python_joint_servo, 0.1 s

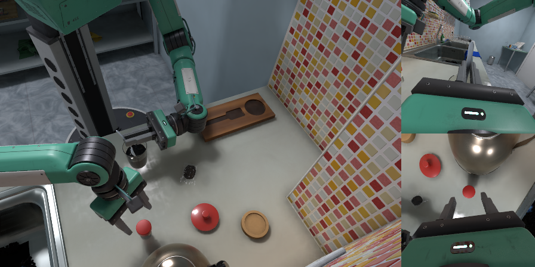R joints 38 58 -46 107 -126 78 -144, 597 -372 104, 34 2 -94, 3 -100 -1, 62. L joints 29 -2 -48 72 -67 71 -88, 440 -227 123, -47 -88 8, -88 47 1, 10. Torso joints 737. Base. Camera 810 -491 755, -28 51 -81, 83 56 7
right.servo_j([0.669, 1.018, -0.796, 1.863, -2.191, 1.363, -2.510])
right.gripper.move(0.062)
left.servo_j([0.501, -0.037, -0.841, 1.263, -1.162, 1.247, -1.530])
left.gripper.move(0.010)
torso.move(0.737)
base.move(0.000, 0.000, 0.000)

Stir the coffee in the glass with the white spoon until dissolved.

right.servo_j([0.670, 1.016, -0.797, 1.863, -2.192, 1.365, -2.510])
left.servo_j([0.519, -0.058, -0.840, 1.223, -1.157, 1.253, -1.544])
left.gripper.move(0.007)
